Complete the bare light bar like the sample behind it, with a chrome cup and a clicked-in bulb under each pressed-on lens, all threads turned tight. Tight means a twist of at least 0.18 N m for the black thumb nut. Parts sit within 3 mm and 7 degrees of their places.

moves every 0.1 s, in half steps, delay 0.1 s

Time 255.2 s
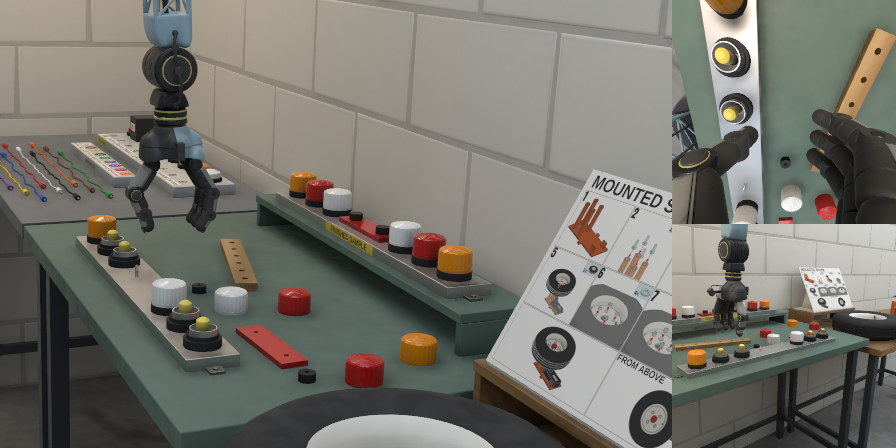C513 R431619746502600502591497541070t500453676i530545678m500546678r470545678e416435733

R584500434
R584500434499500502500
R584500434
R584500434
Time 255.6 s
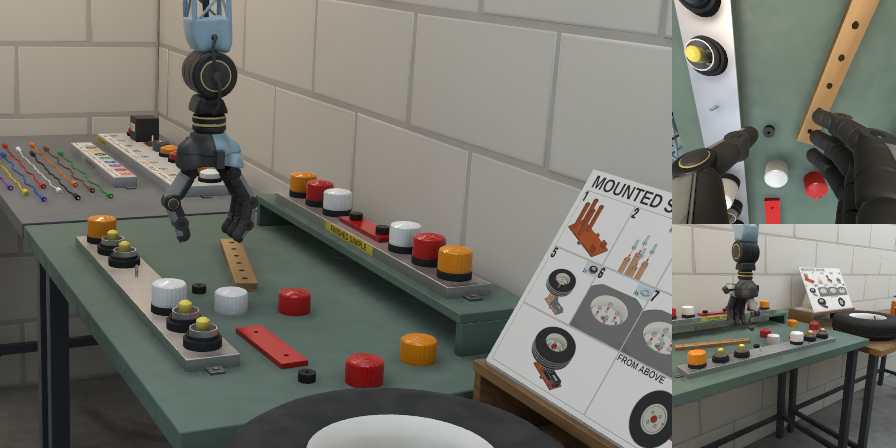C513 R452619730501600501591499542070t500453676i530545678m500546678r470545678e438435718

R584500434
R584500432497498501500
R584500434
R580500439
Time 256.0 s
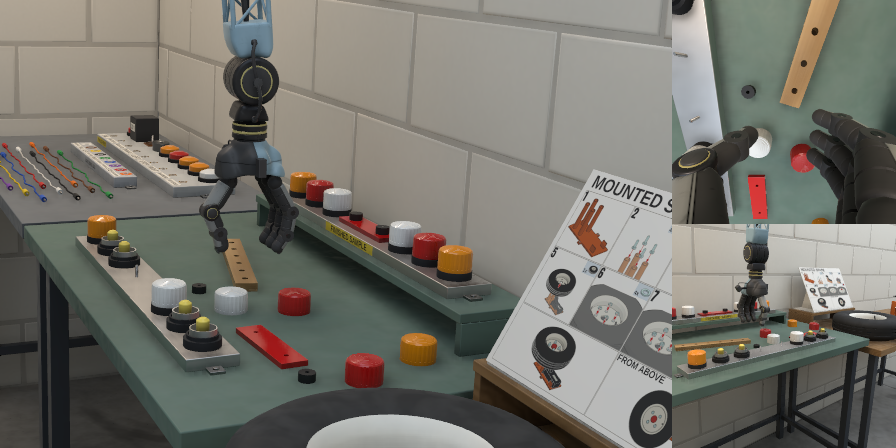C513 R471619716500600500590500543070t500453676i530545678m500546678r470545678e451436705

R573502441
R562504448500500500500
R553506458
R539510470
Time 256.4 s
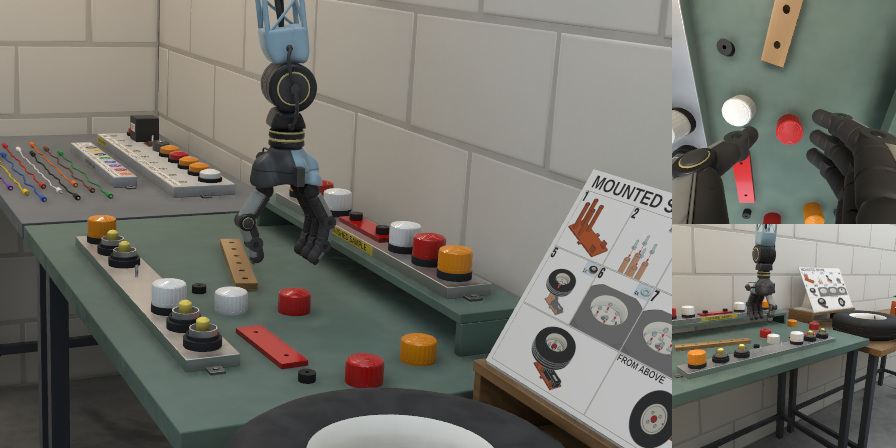C513 R484619705500600500590500543070t500453676i530545678m500546678r470545678e458438696

R526516479
R514518490
R503516497
R500510500500500500500
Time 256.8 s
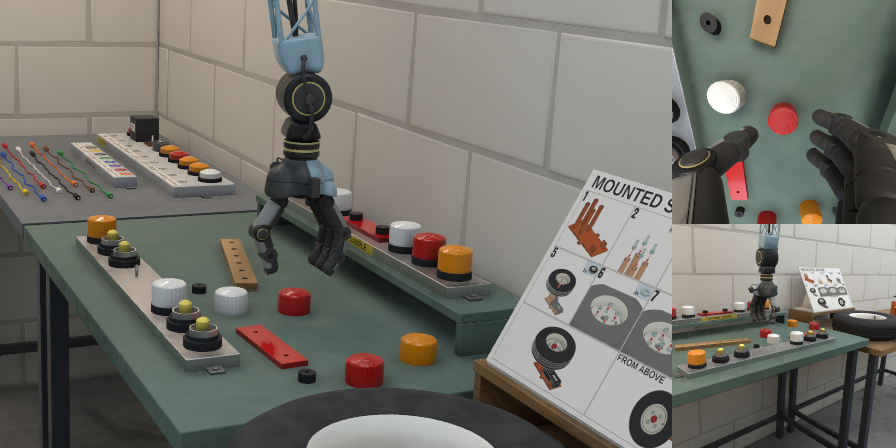C513 R489623701500600500590500543070t500453676i530545678m500546678r470545678e461441691

hold
R500500500
hold
hold
R498506499
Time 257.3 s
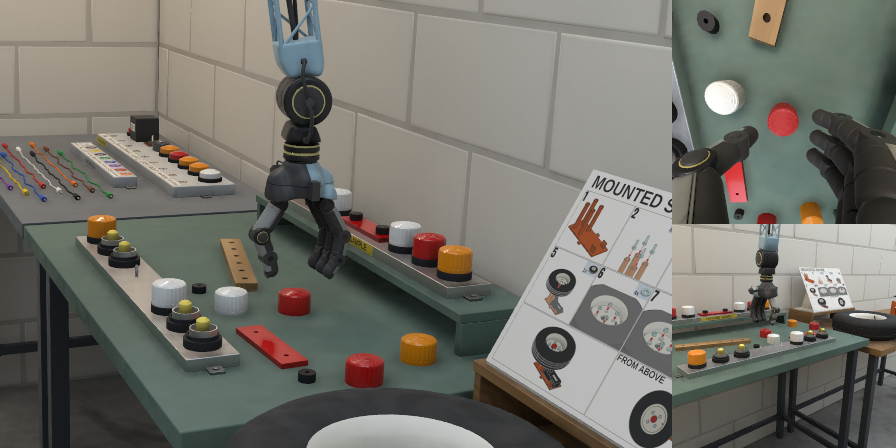C513 R489624701500600500590500543070t500453676i530545678m500546678r470545678e462443692

R496514499
R495528496
R497536497
R496540499
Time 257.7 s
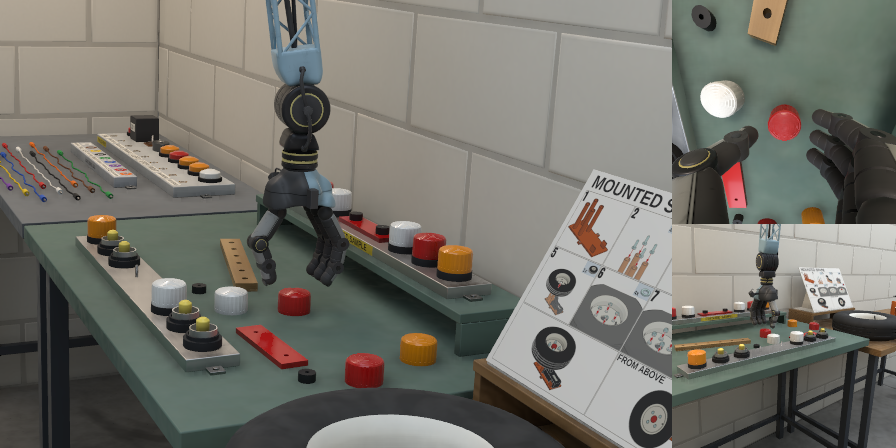C513 R488628701500600500590500543070t500453676i530545678m500546678r470545678e462446692

R500536500
R498530499
R500524500
R500516500
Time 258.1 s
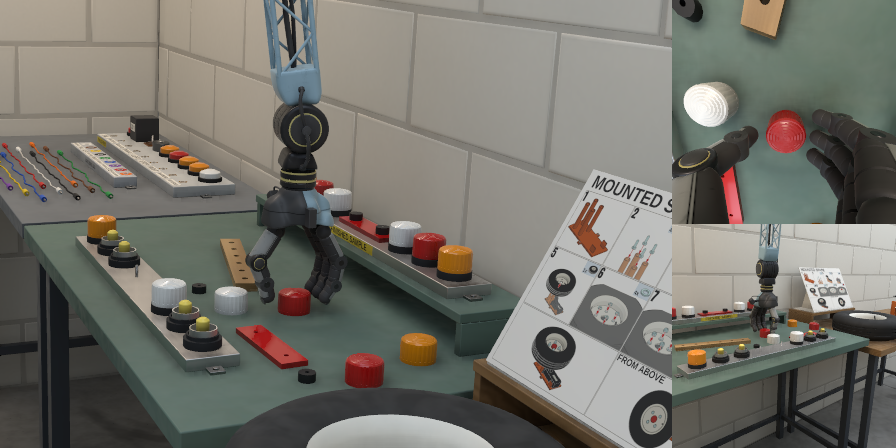C513 R488636701500600500590500543070t500453676i530545678m500546678r470545678e463454692

R498510499
R500504500
hold
hold
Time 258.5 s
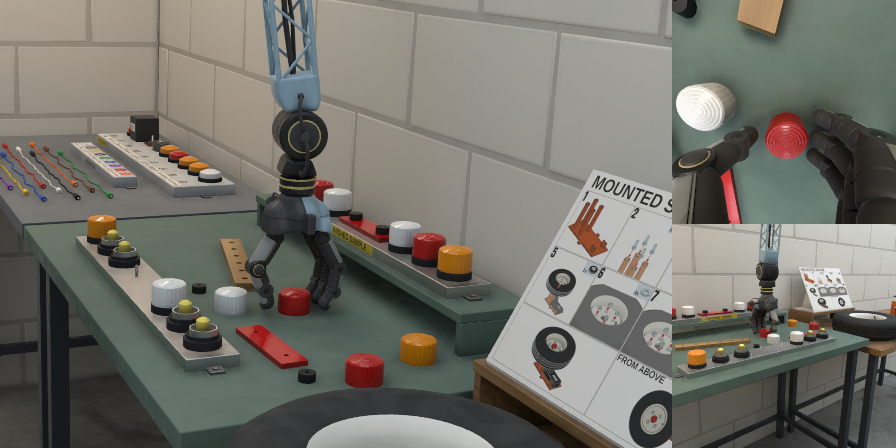C513 R488638701500600500590500543070t500453676i530545678m500546678r470545678e463456692

Rt500502500i500498500m500498500r500498500
R500498500500502500500t500505500i500495500m500495500r500495500
R500498500500504500500t500509500i500491500m500491500r500491500
Rt500511500i500489500m500489500r500489500
R500500500500502500500t500512500i500488500m500488500r500488500
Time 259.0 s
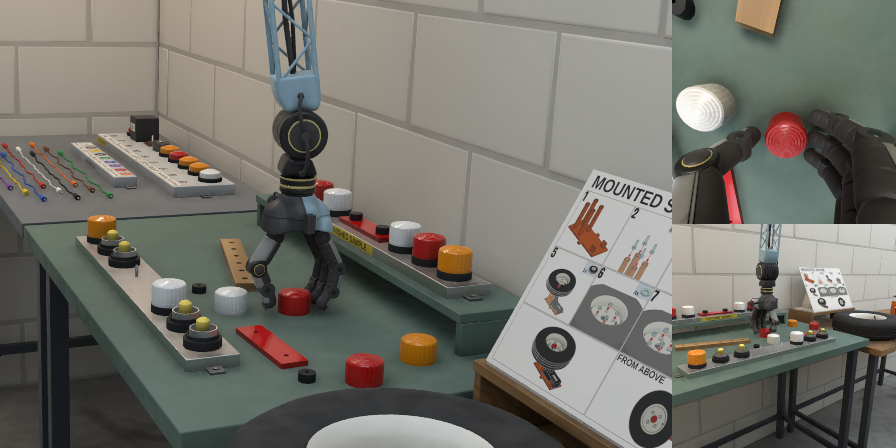C513 R488637701500600500591500542059t500458676i530540678m500540678r470539678e463456692

R500500500500502500500t500512500i500488500m500488500r500488500
R500500500500504500500t500505499i500499500m500496499r500499500
Rt500518495i500495498m500488497r500495498
R500502500500502500500t500530489i500490496m500480494r500490496
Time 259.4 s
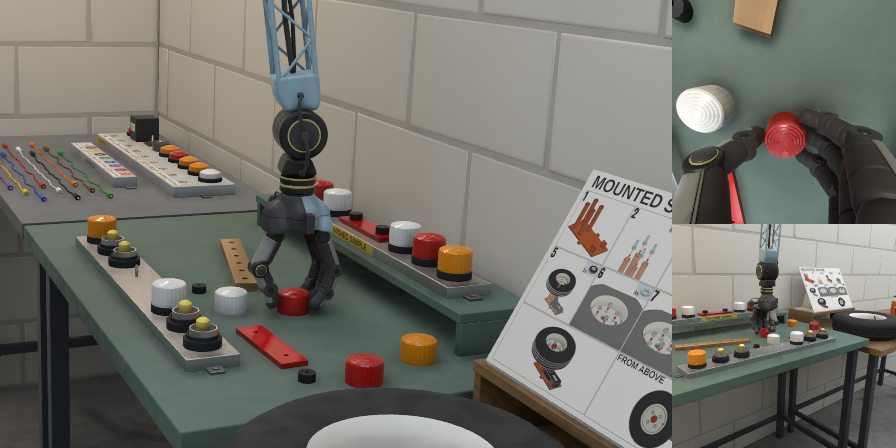C513 R488637701500600500592500540052t500463676i530530678m500538679r470529678e463455692

R500500500500502500500t500532487i500487495m500477493r500487495
R500490500t500533487i500486496m500468492r500486496
R500476500t500531488i500486496m500466491r500489497
R497458501
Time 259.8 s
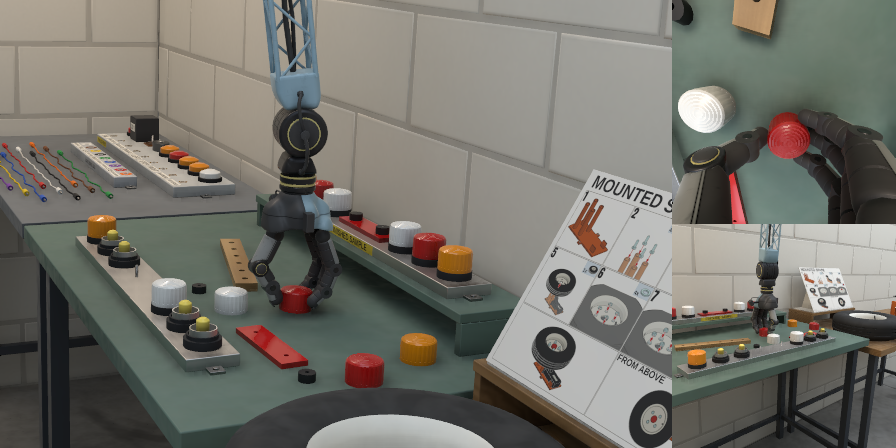C513 R488636701500600500592500539049t500469674i530526676m500541679r470524676e463455692

R490442505
R481428515
R465420525
R444428537
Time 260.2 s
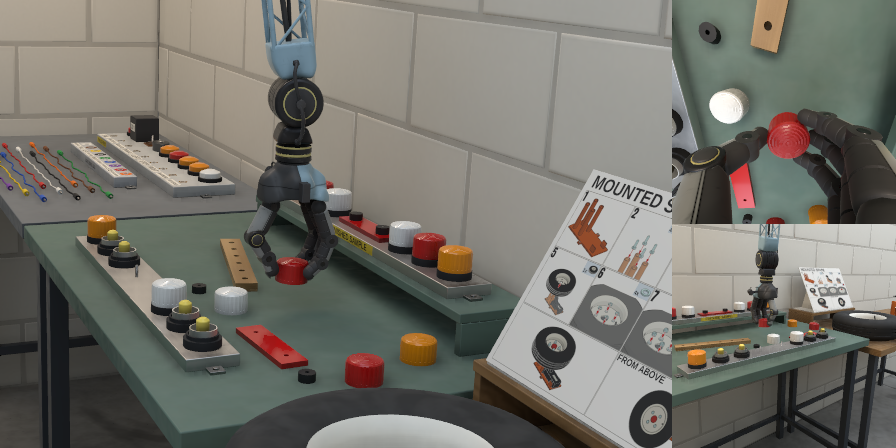C513 R483620704500600500592500539049t500468674i530526676m500541679r470524676e459438694

R428444549498498499500
R418466556
R412480560499498502500
R410492560
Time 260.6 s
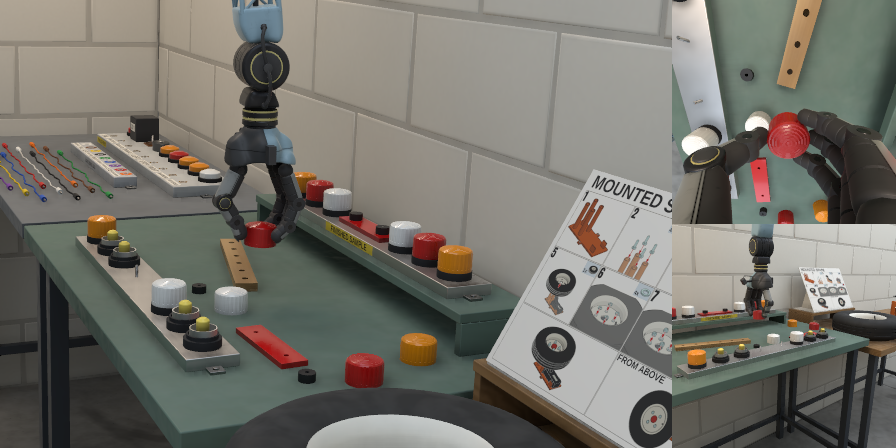C513 R466611716500600500592500540049t500468674i530526676m500541679r470524676e448428705

R412498560
R411500562500498500500
R409500562
R410500560499498502500
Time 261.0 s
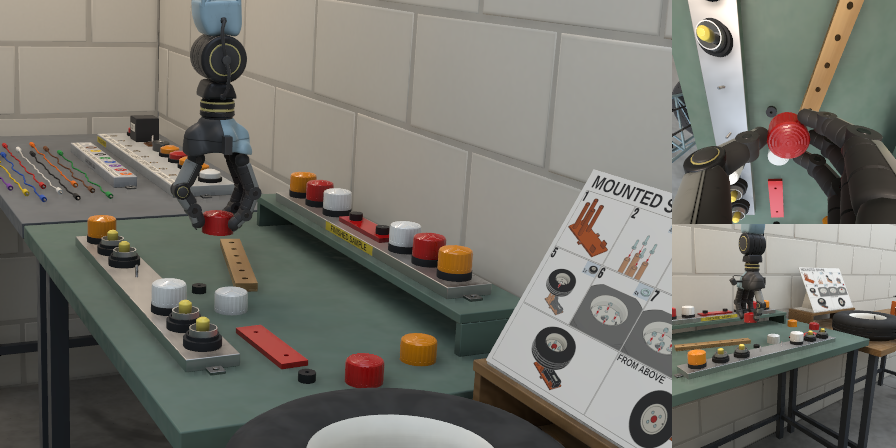C513 R449611727500600500591500541049t500468674i530526676m500541679r470524676e438427715

R410500560
R409500562500498500500
R409500562
R410500560500498500500
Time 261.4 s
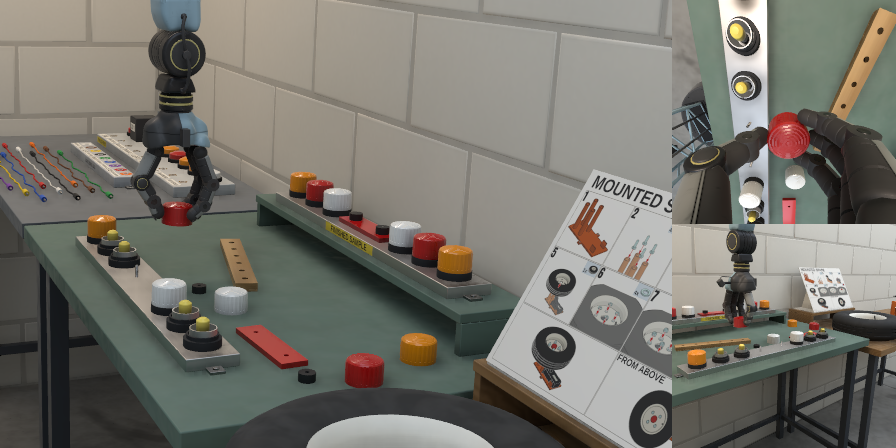C513 R426611742500600500591500542049t500468674i530526676m500541679r470524676e416427731

R412500561
R417502558
R423502553502498501500
R431504548e422506530
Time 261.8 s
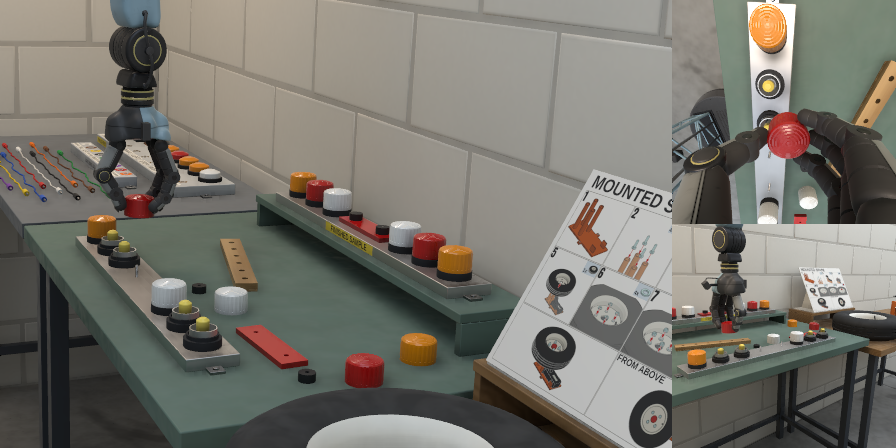C513 R410611753500600499590500543049t500468674i530526676m500541679r470524676e402428738

R442506538e427510527
R458514529e450516520
R476520518e475520513
R490522505e496522507
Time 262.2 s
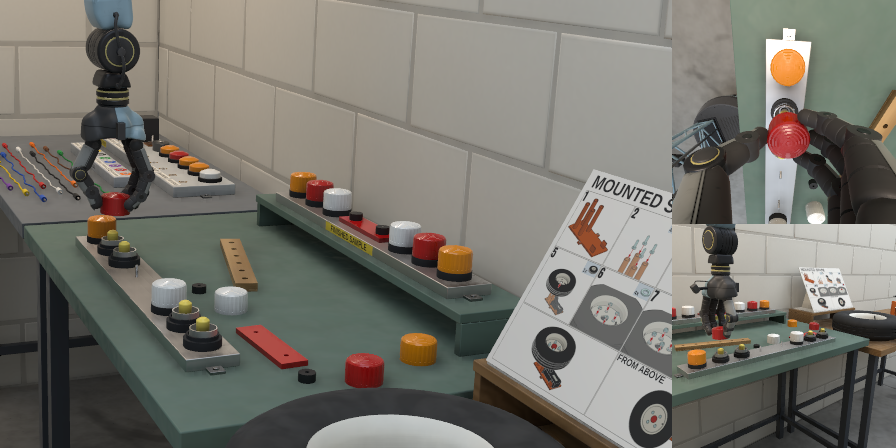C513 R398614761500600500590500543049t500468674i530526676m500541679r470524676e387430744

R497516501e508516502
R500508500e508508500
Re504504499
Re504504499
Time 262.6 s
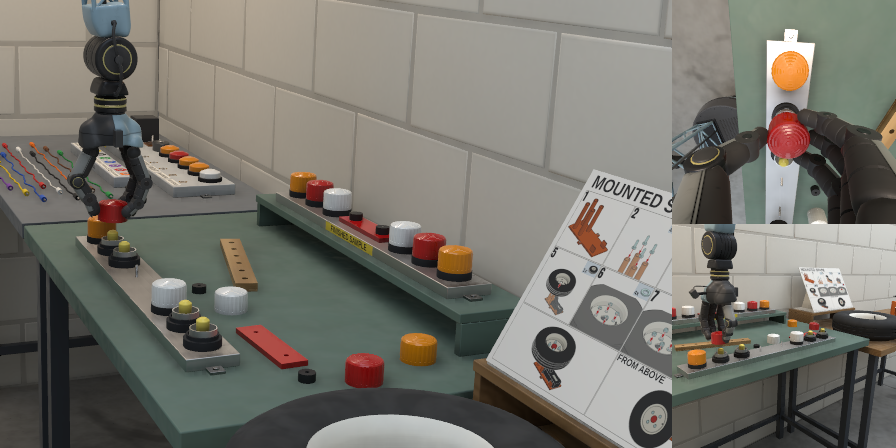C513 R397617761500600500590500543049t500468674i530526676m500541679r470524676e386434745

Re500500500
R500500500e500500500
Re504502499
hold
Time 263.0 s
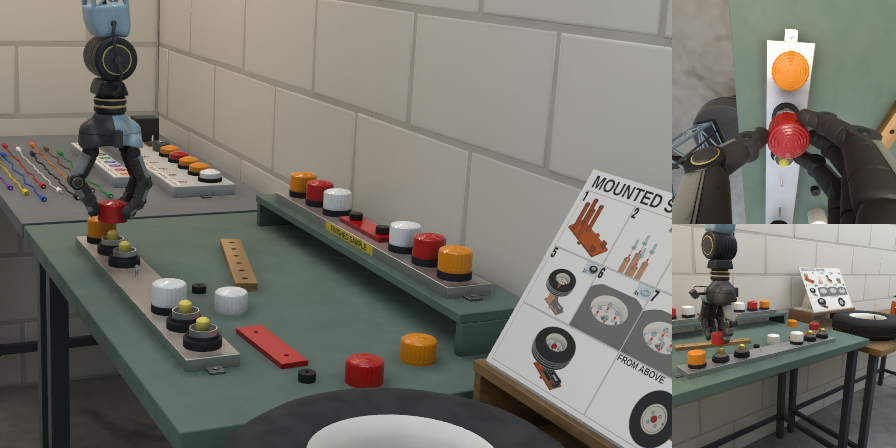C513 R397617761500600500590500543049t500468674i530526676m500541679r470524676e386434745

hold
R501508498501500498500
R499516497502500494500
R497528495502500494500t500530489m500466490
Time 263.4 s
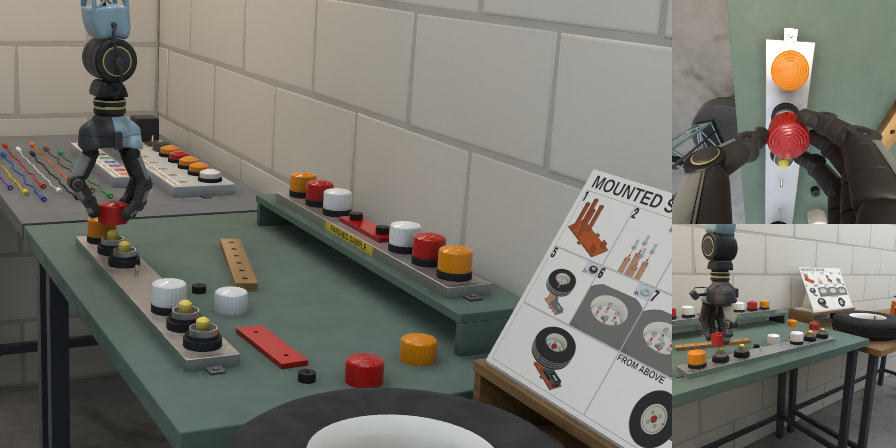C513 R398618761501600500590499543049t500469674i530526676m500541679r470524676e387434745

R499536496502500494500
R501538498
R498532499
R499520502
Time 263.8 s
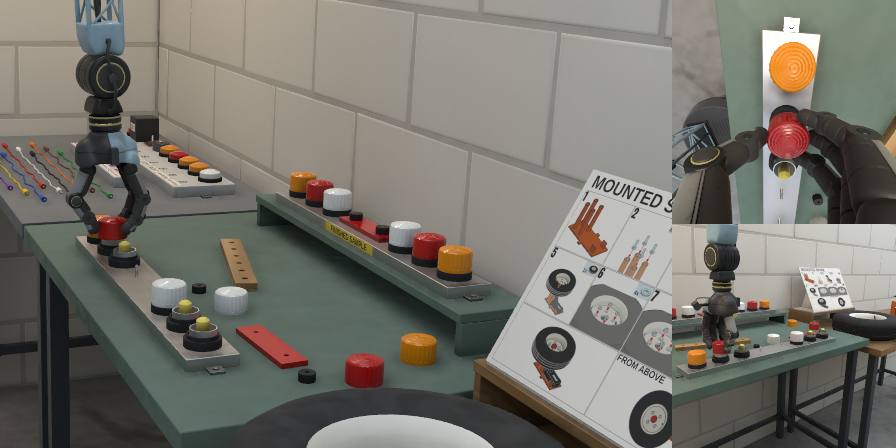C513 R397626760504600501590496543049t500468675i530525676m500541679r470523676e386441747

R501512498
R501510498
R500512500
R500514500
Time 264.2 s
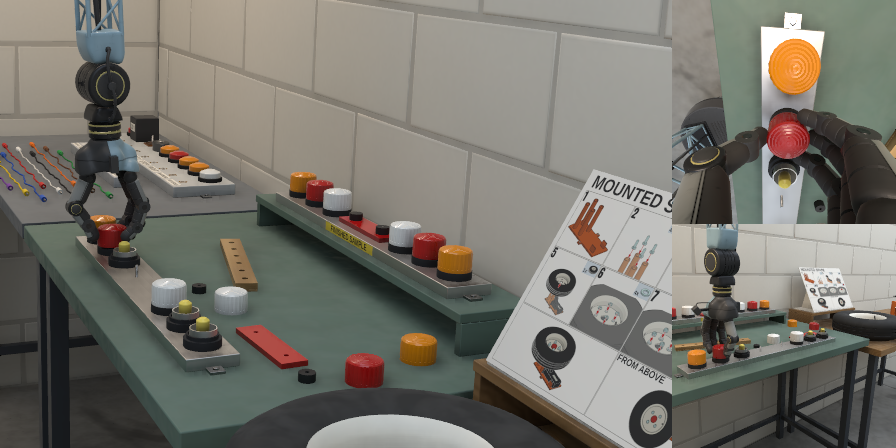C513 R397629761504600501590496543049t500468675i530525676m500541679r470523676e387445747

R501516498
R501522498
R501524498500500500500t500532487i500488497m500472494r500490497
R501526498
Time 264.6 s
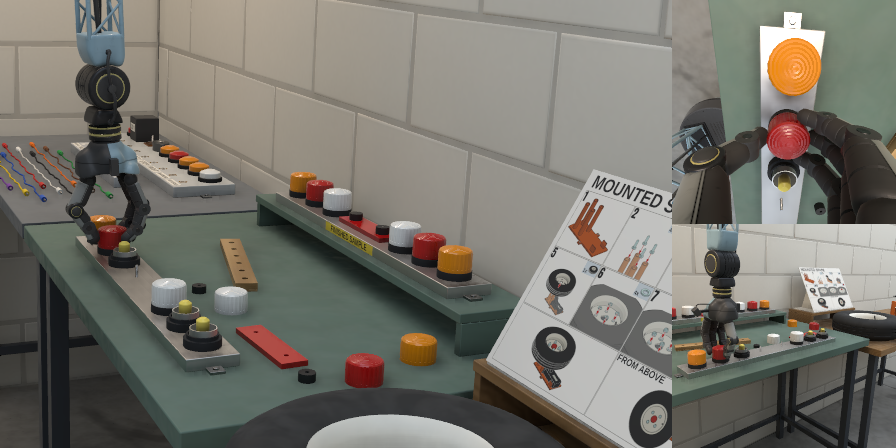C513 R397630761504600502590496543049t500468674i530525676m500541679r470523676e388446747

R501524498
R501518498
R501512498
R501506498
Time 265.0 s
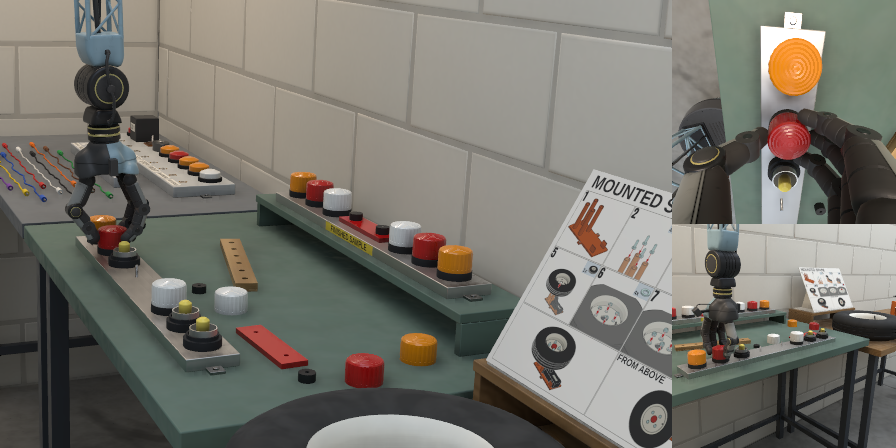C513 R397630761504600502590495543049t500469674i530526676m500541679r470523676e388446747

R500500500
hold
hold
R500500500500500500500
hold
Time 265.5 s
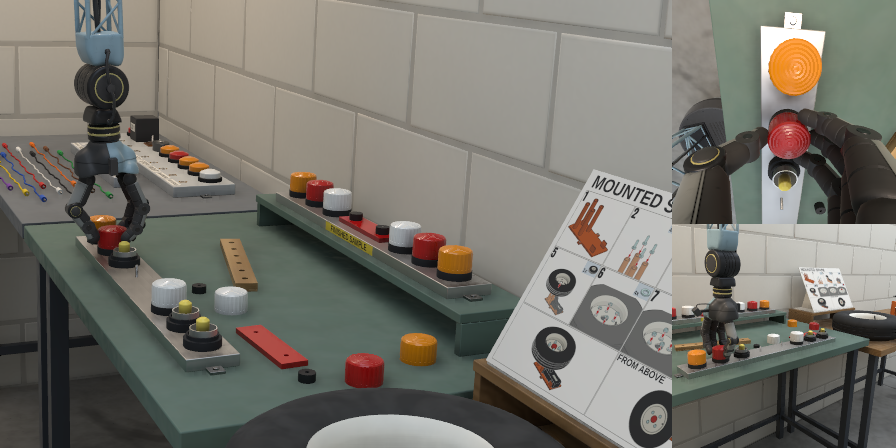C513 R397629761505600502590495543049t500469674i530526677m500542679r470524676e388446747

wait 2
Rt500527490i500489496m500475494r500490497
R502500501499502502500t500511497i500495499m500489499r500496499
R503500499499504502500t500499500i500500501m500500501r500501500
Ri500501500m500501500
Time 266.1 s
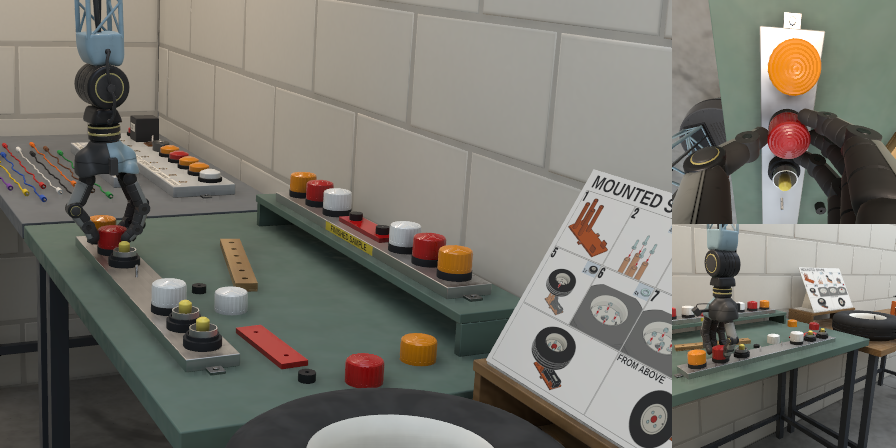C513 R397629761504600502590495542051t500468674i530526677m500542679r470524676e388446747

R501502498500502500500i500501500m500501500r500501500
R501500498500504500500t500500499i500502500r500501500
R500492500t500499500i500503500m500502500r500502500
R501480498t500494500i500509500m500506499r500509500
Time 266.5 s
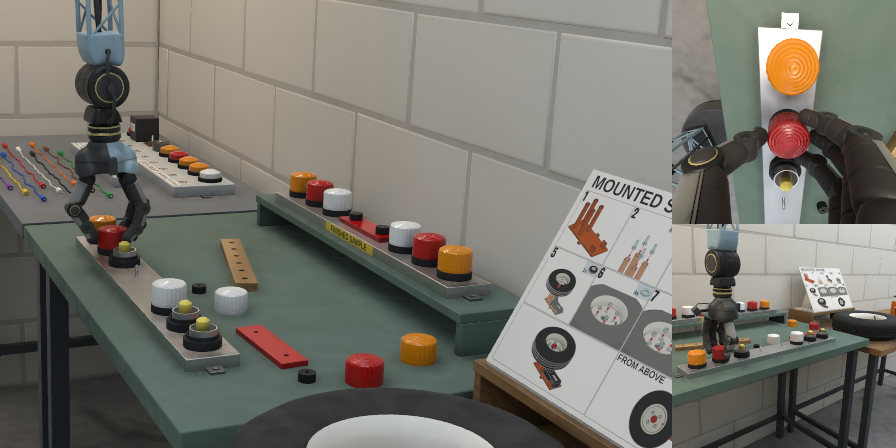C513 R397629761504600502591495541055t500466674i530527677m500544679r470526676e388445747

R506464494t500488501i500517500m500508499r500519501
R515454486t500486501i500518500m500507499r500519501
R535462467t500491501i500511501m500503499r500512501
R557474446499498502500i500504501m500500499
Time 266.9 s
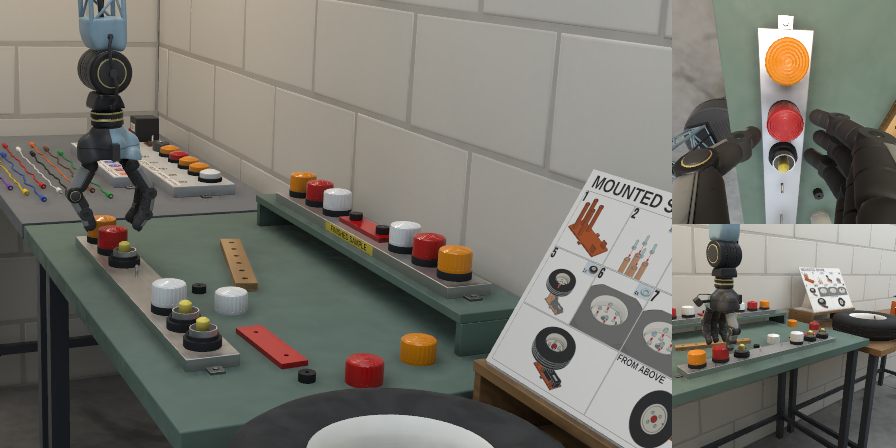C513 R400621758504600502591495540073t500455675i530544677m500551679r470543677e390439745

R570486432m500498500
R575492427i500499500m500498500
R576498425497500501500m500497500
R576500425497498503500m500497500
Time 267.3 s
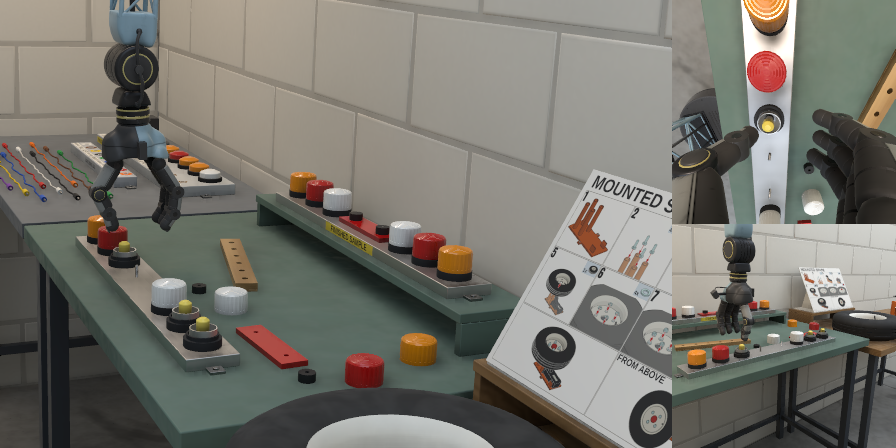C513 R415618744503600502591496541073t500453675i530546678m500550678r470545678e410434736

R577500428m500497500
R578500426m500497500
R576498425499500502500
R573498427m500498500
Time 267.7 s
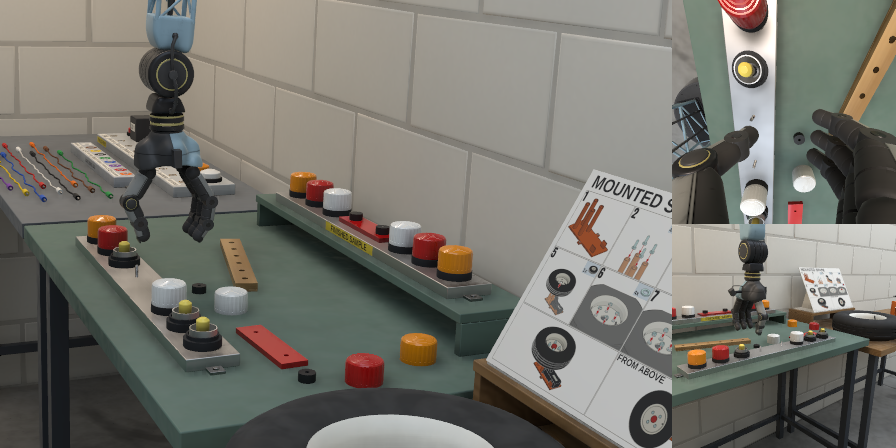C513 R432618728502600501591498542070t500453675i530545678m500546678r470545678e430434724

R575500427497498501500
R575502427
R570502432499500502500
R566502437499500502500
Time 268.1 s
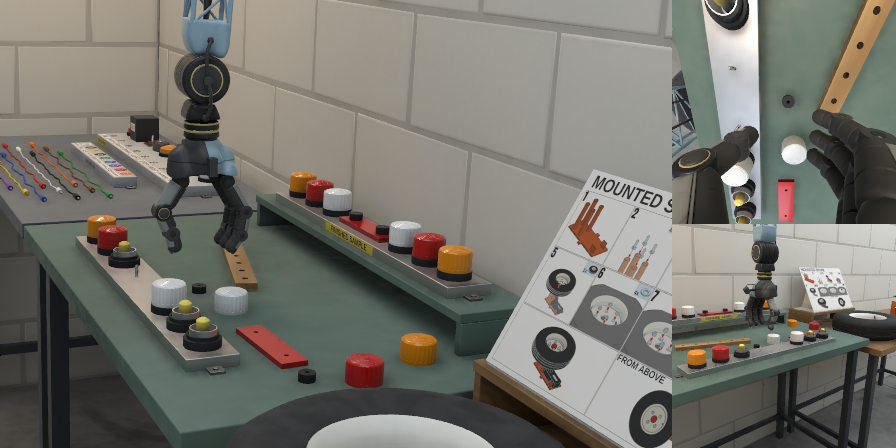C513 R450619710501600500590499543069t500453675i530545678m500545678r470545678e449434706

R557502445
R546504454
R534512466
R524518478
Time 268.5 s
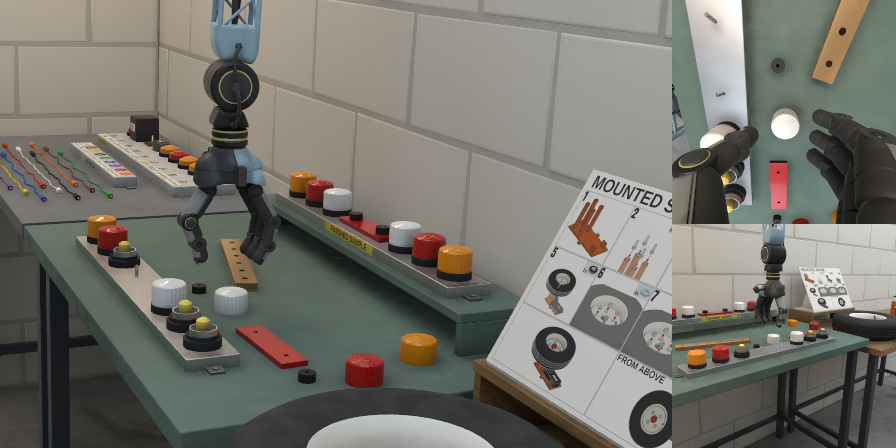C513 R460619701500600500590500543069t500453675i530545678m500545678r470545678e456435697

R512518489
R503514497
R497508501
hold
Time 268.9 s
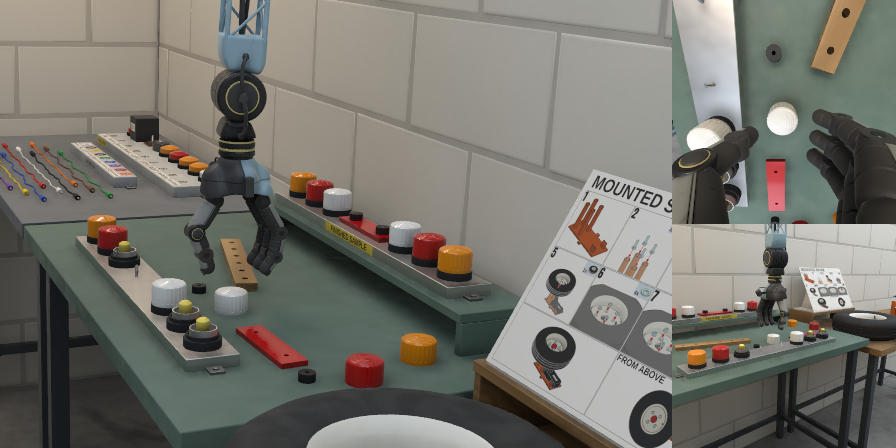C513 R462623699500600500590500543069t500453675i530545678m500545678r470545678e459439695

R500500500
hold
R500500500
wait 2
R498506499
R497516497
R497528497500498500500
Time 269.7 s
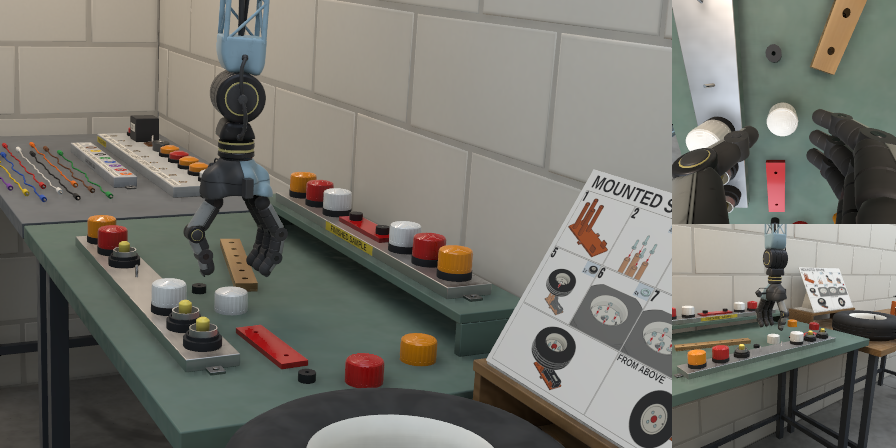C513 R462624699500600500590500543069t500453675i530545678m500545678r470545678e459439695

R497536497
R494540498
R496538499
R498532499
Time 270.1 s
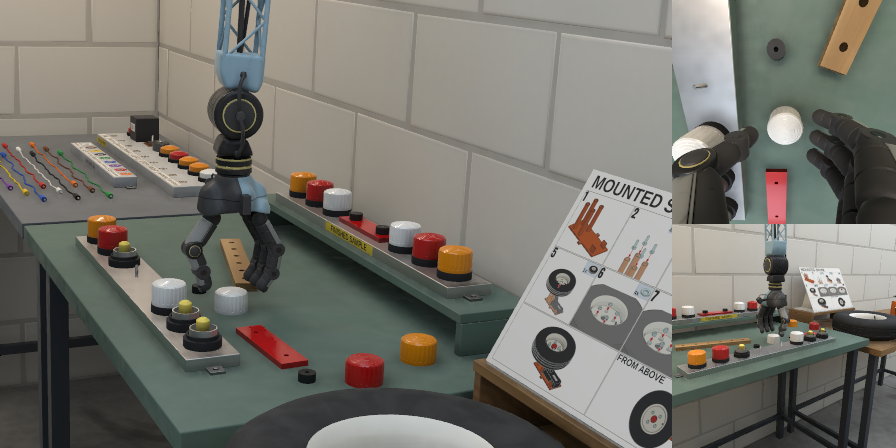C513 R461631698500600500590500544069t500453675i530545678m500545678r470545678e460446695

R500524500
R500516500
R502510501
hold
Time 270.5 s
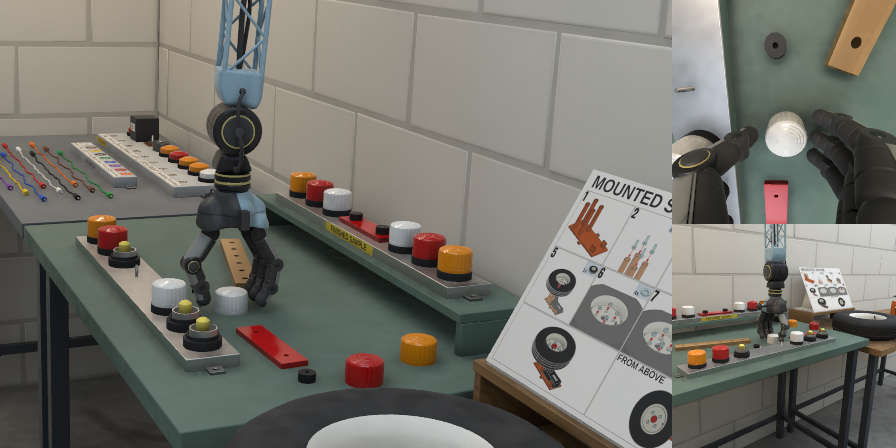C513 R461637698500600500590500544069t500453675i530545678m500545678r470545678e461452695

hold
hold
R499500497500502500500t500503500i500497500m500496500r500497500
Rt500507500i500493500m500493500r500493500
R500500500500502500500t500510500i500490500m500490500r500490500
